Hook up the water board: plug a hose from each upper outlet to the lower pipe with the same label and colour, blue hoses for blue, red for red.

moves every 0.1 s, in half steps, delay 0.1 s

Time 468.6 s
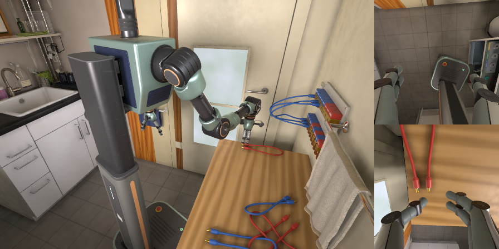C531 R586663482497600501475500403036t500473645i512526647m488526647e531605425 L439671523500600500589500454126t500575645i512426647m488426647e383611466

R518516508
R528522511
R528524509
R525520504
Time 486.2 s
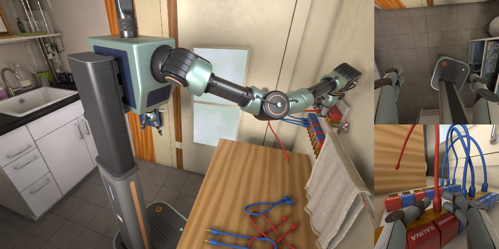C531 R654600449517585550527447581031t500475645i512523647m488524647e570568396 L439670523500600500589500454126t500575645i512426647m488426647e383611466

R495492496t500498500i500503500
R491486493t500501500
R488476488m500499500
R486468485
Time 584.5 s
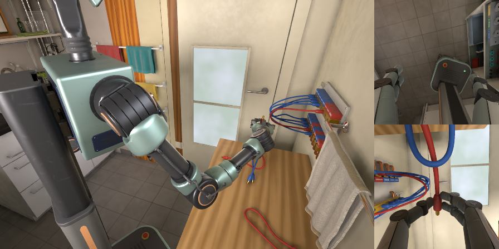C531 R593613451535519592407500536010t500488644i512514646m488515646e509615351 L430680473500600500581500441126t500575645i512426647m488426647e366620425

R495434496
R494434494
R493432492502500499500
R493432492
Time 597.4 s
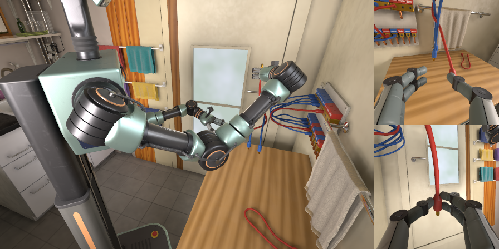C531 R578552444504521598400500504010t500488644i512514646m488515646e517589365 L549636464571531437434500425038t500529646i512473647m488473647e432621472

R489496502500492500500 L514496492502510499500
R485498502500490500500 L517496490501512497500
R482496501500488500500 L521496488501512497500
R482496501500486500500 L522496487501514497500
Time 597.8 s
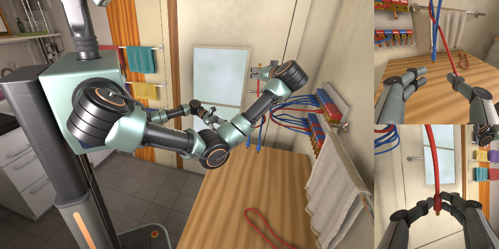C531 R576552444497521598400500497010t500488644i512514646m488515646e517588365 L553636462567530432428501430038t500529646i512473647m488473647e439619473

R483494503500484500500 L523494484502516499500
R481496504500486500500 L522494487502514499500
R481496504500486500500 L522496487502512499500
R482498501500488500500 L519496489501512497500
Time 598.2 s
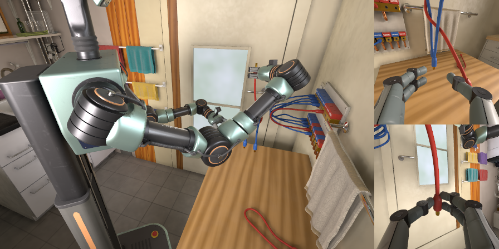C531 R573552445489521597401500488010t500488644i512514646m488515646e518586366 L557635460561530426422502437038t500529646i512473647m488473647e446616473

R485496502500490500500 L514494489501512497500
R488498500500492500500 L509496492500508500500
R491496501 L506496494500504500500
hold
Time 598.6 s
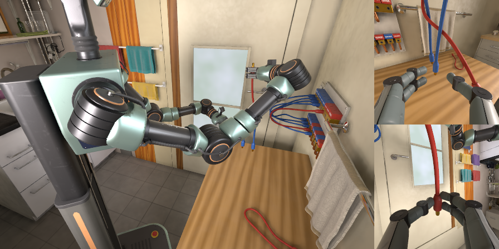C531 R570552446482521596402500481010t500488644i512514646m488515646e519584366 L560635458555529422418503443038t500529646i512473647m488473647e454612473

hold
hold
hold
hold
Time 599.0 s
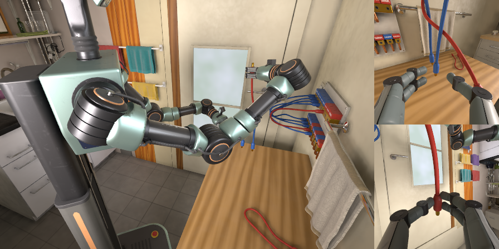C531 R570552446482521596402500481010t500488644i512514646m488515646e519584366 L560635458555529422418503443038t500529646i512473647m488473647e454612473

hold
hold
hold
hold
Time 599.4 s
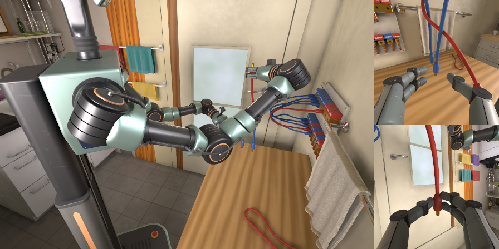C531 R570552446482521596402499481010t500488644i512514646m488515646e519584366 L560635458555529422418503443038t500529646i512473647m488473647e454612473

hold
L512504481
L525512464503502501500
L531514454
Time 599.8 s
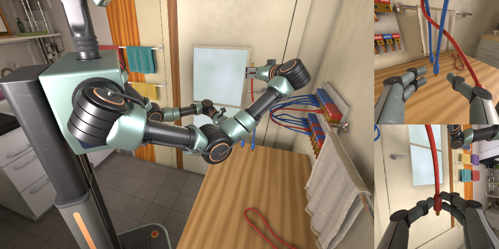C531 R570552446482521596402500481010t500488644i512514646m488515646e519584366 L563636454555530422418503443038t500529646i512473647m488473647e456611471

L530514452503500501500
L525512460
L519510470
L509504483
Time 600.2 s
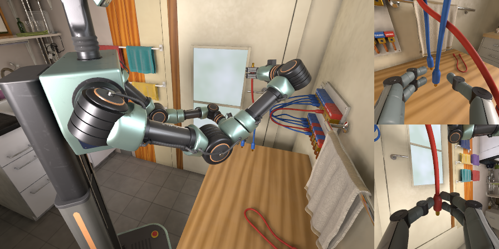C531 R570552446482521596402499481010t500488644i512514646m488515646e519584366 L568639447555531422418504443038t500529646i512473647m488473647e461610467

hold
hold
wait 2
L497496499t500495500i500505500m500505500
L498494501499500498500t500494500i500506500m500506500
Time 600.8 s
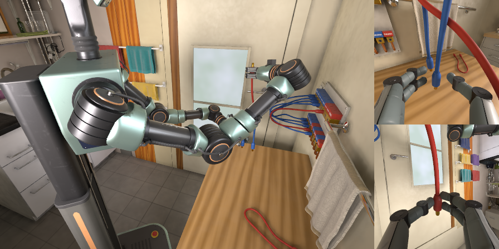C531 R570552446482521596402499481010t500488644i512514646m488515646e519584366 L569639445555531422418504443038t500529646i512473647m488473647e462609466

Lt500494500i500506500m500506500
Lt500494500i500506500m500506500
Lt500494500i500506500m500506500
Lt500494500i500506500m500506500
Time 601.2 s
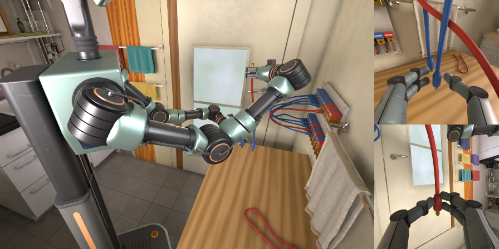C531 R570552446482521596402499481010t500488644i512514646m488515646e519584366 L569639446555530422418504443025t500522646i512480647m488480647e462609466

Lt500494500i500506500m500506500
Lt500494500i500506500m500506500
Lt500499499i500506499m500501499
Lt500500499i500503499m500501499
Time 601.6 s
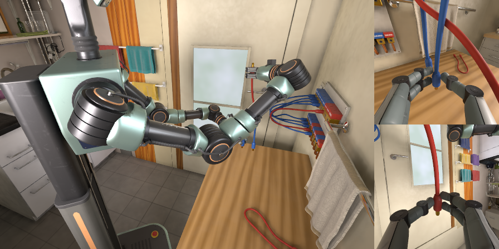C531 R570552446482521596402500481010t500488644i512514646m488515646e519584366 L569639446555530422418504443014t500516646i512486647m488485648e462609466

Lt500484493i500511495m500513494
Lt500470485i500519491m500523490
Lt500469483i500521490m500525489
Lt500473485i500520490m500522490
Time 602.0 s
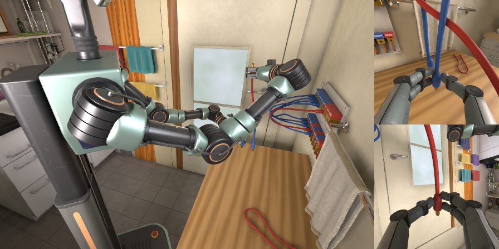C531 R570552446482521596402499481010t500488644i512514646m488515646e519584366 L569639446555530422418504443010t500514645i512489646m488486647e462609466

hold
Lt500474486
hold
hold
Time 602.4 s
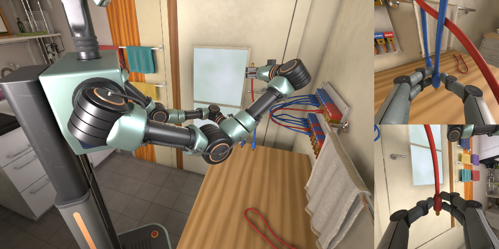C531 R570552446482521596402499481010t500488644i512514646m488515646e519584366 L569639446555530422418504443009t500514645i512489646m488486647e462609466

hold
hold
hold
hold
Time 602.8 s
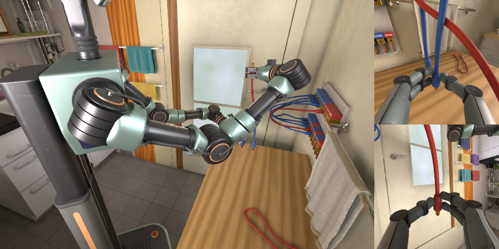C531 R570552446482521596402499481010t500488644i512514646m488515646e519584366 L569639446555530422418504443009t500514645i512489646m488486647e462609466

hold
hold
hold
hold
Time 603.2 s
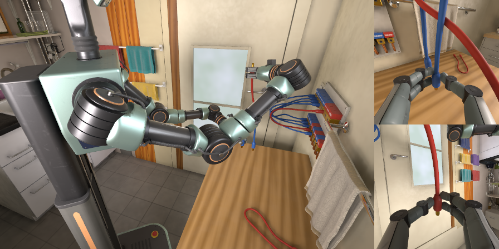C531 R570552446482521596402499481010t500488644i512514646m488515646e519584366 L569639446555530422418504443009t500514645i512489646m488486647e462609466

hold
hold
R497494490502500499500 L493500500501502502500
R497492483 L492504502504502502500
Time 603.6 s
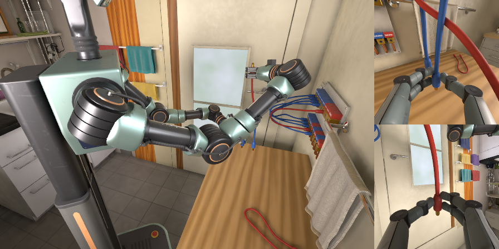C531 R570552446482520596402500481010t500488644i512514646m488515646e519584366 L569639446555530422417504444009t500514645i512489646m488486647e462609466

R497492476503500501500 L490506503504502502500
R496490474504500500500 L490508503505502501500
R496488470505500501500 L489512504507504503500
R497486464505500501500 L489514504508504505500
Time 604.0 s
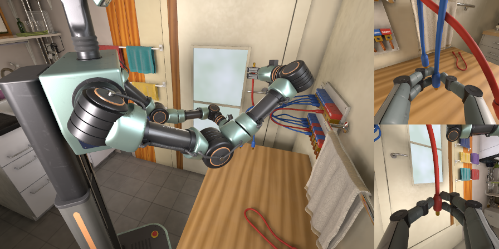C531 R570550441482518597402500482010t500488644i512514646m488515646e519586364 L568641447553534422417504445009t500514645i512489646m488486647e462609467

R499484459507502500500 L487516505508504505500
R498482454507502500500 L485518506509504507500
R496480446508502502500 L482522508511506507500t500472485i500521490m500524490
R496478442510500501500 L480524510511506507500t500469482i500524488m500526488
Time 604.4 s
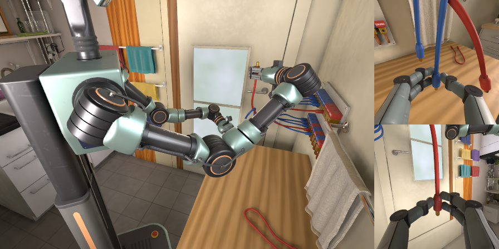C531 R570548433483513598402500483010t500488644i512514646m488515646e520588357 L566645448549540423415504448009t500514645i512489646m488486647e462609467

R497476437510502501500 L478528511512506509500t500466479i500526486m500529486
R498474434512502500500 L478530511512506509500t500465477i500527485m500530484
R498474429513502502500 L478532511514508508500
R497474428513502502500 L477534512515508510500
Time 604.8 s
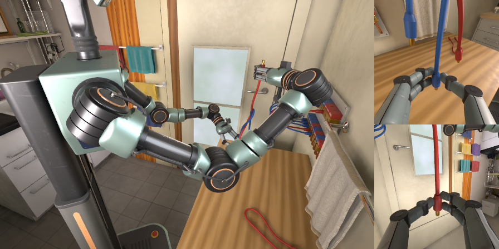C531 R570544420484506599401500484010t500488644i512514646m488515646e520590346 L562651450543549424412504452009t500513645i512489646m488486647e462608468

R498472429511502503500 L475536513515508510500
R497472432511502503500 L475536513515508510500
R496474435510502501500 L478534513512508509500
R496480439510500501500 L481526511511506507500
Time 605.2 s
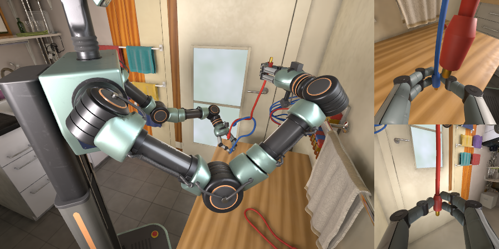C531 R570538404486496599401500486010t500488643i512514646m488515646e519591329 L557659453535560428409502458009t500513645i512489646m488486647e463608469

R498482445510500501500 L483522510511506507500t500470482i500523488m500526487
R498484450508502502500 L484520507510506506500t500475486i500520491m500522490
R499488459507502500500 L487514505508504505500t500473485i500521490m500524489
R497488464505500501500 L487514505508504505500i500521490m500523490
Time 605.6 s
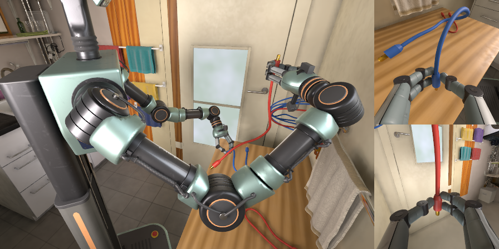C531 R570535393487490599401500487010t500488643i512514646m488515646e518590319 L554664455529566431408501462009t500513645i512488647m488486647e463607469

R497488472505500501500 L489512504507504503500t500474486i500520490m500522490
R496490477 L491508505504502502500
R495492480504500500500 L491506505504502502500
R496492481 L491504505504502502500
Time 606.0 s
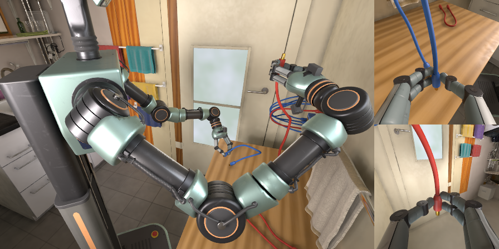C531 R570533388488488598401500487010t500488643i512514646m488515646e517589315 L553666456527569433407500463009t500513645i512488647m488486647e464607469

L494502501
R496496498
hold
hold
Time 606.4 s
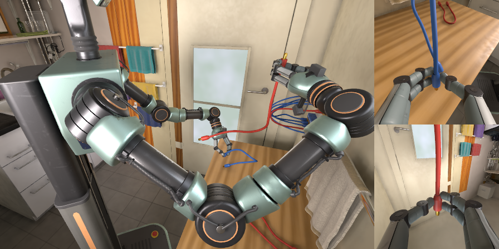C531 R570533386487486598401500487010t500488643i512514646m488515646e516589312 L552667456525571434407500464009t500513645i512488647m488486647e464607469

hold
hold
R495498503
hold
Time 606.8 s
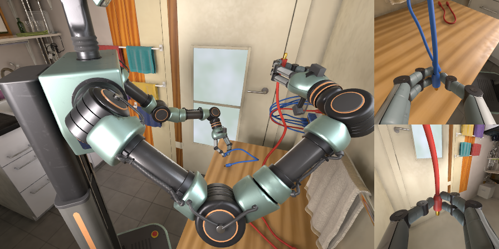C531 R570533386487486598401500487010t500488643i512514646m488515646e516589312 L552667456525571434407500464009t500513645i512488647m488486647e464607469

hold
hold
hold
hold
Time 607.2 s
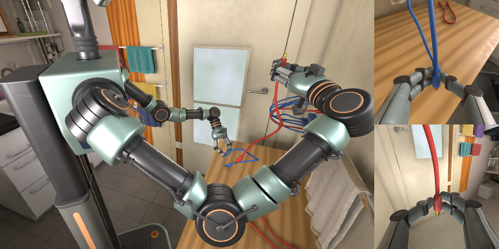C531 R570533387487486598401500487010t500488643i512514646m488515646e516589313 L552667456525571434407500464009t500513645i512488647m488486647e464607469

hold
hold
hold
hold
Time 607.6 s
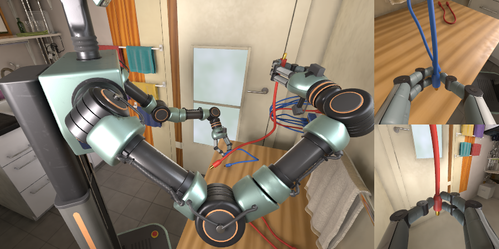C531 R570533387487486598401500487010t500488643i512514646m488515646e516589313 L552667456525571434407500464009t500513645i512488647m488486647e464607469

hold
hold
hold
hold
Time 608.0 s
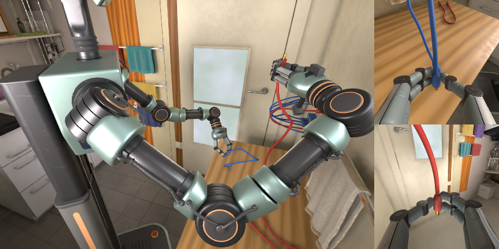C531 R570533387487486598401500487010t500488643i512514646m488515646e516589313 L552667456525571434407500464009t500513645i512488647m488486647e464607469

hold
hold
hold
hold
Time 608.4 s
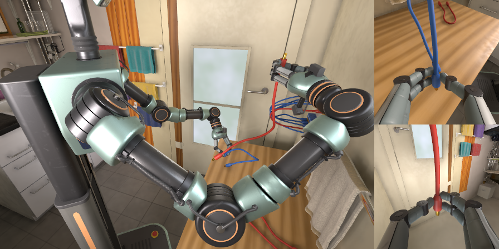C531 R570533387487486598401500487010t500488643i512514646m488515646e516589313 L552667456525571434407500464009t500513645i512488647m488486647e464607469

hold
hold
hold
hold
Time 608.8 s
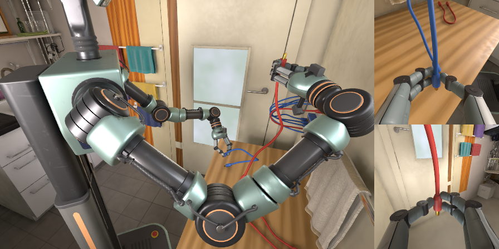C531 R570533387487486598401500487010t500488643i512514646m488515646e516589313 L552667456525571434407500464009t500513645i512488647m488486647e464607469

hold
hold
hold
hold
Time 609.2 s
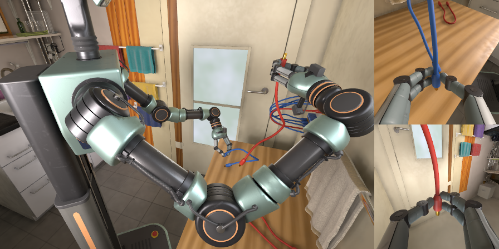C531 R570533387487486598401500487010t500488643i512514646m488515646e516589313 L552667456525571434407500464009t500513645i512488647m488486647e464607469

hold
hold
hold
hold
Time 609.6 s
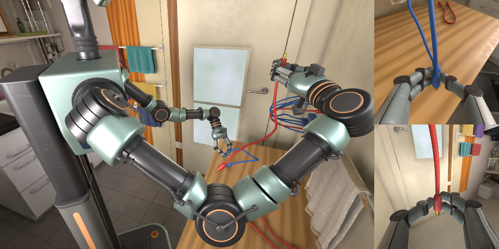C531 R570533387487486598401500487010t500488643i512514646m488515646e516589313 L552667456525571434407500464009t500513645i512488647m488486647e464607469

hold
hold
hold
hold
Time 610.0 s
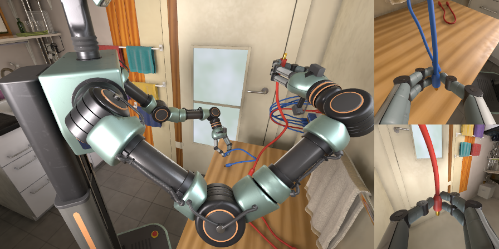C531 R570533387487486598401500487010t500488643i512514646m488515646e516589313 L552667456525571434407500464009t500513645i512488647m488486647e464607469

hold
hold
hold
hold
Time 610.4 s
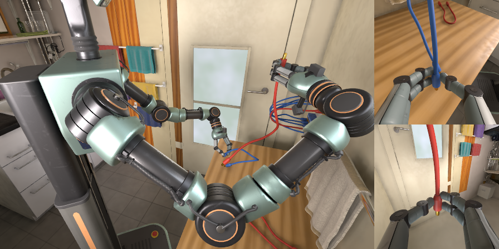C531 R570533387487486598401500487010t500488643i512514646m488515646e516589313 L552667456525571434407500464009t500513645i512488647m488486647e464607469

hold
hold
hold
hold
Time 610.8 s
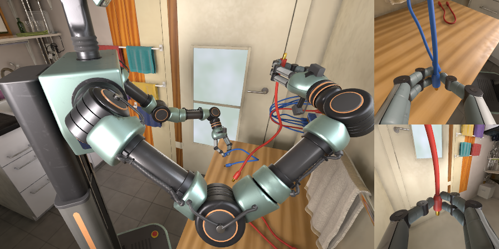C531 R570533387487486598401500487010t500488643i512514646m488515646e516589313 L552667456525571434407500464009t500513645i512488647m488486647e464607469

hold
hold
hold
hold
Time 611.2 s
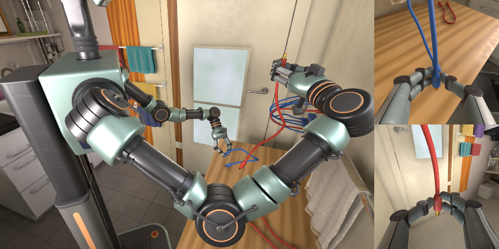C531 R570533387487486598401500487010t500488643i512514646m488515646e516589313 L552667456525571434407500464009t500513645i512488647m488486647e464607469

hold
hold
hold
hold
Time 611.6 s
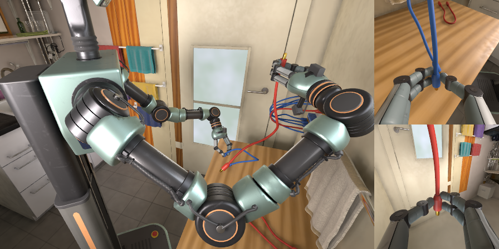C531 R570533387487486598401500487010t500488643i512514646m488515646e516589313 L552667456525571434407500464009t500513645i512488647m488486647e464607469

hold
hold
hold
hold
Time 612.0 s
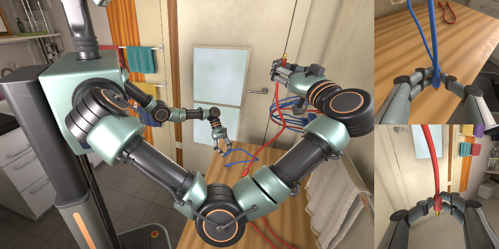C531 R570533387487486598401500487010t500488643i512514646m488515646e516589313 L552667456525571434407500464009t500513645i512488647m488486647e464607469

hold
hold
hold
hold
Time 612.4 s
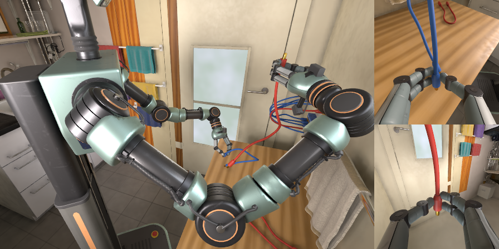C531 R570533387487486598401500487010t500488643i512514646m488515646e516589313 L552667456525571434407500464009t500513645i512488647m488486647e464607469

hold
hold
hold
hold
